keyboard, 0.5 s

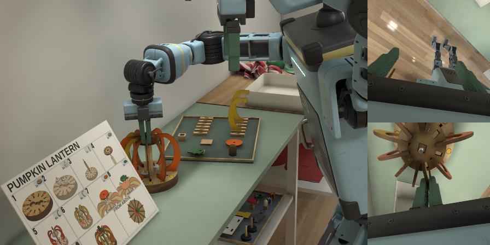R -143 642 1530, 1 100 0, 100 -1 6, 5. L 82 281 1075, 0 100 0, 0 0 100, 110. Base. Camera 812, -2 36 93, 100 5 0

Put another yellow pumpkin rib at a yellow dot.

R> d2 f4 j1 x5
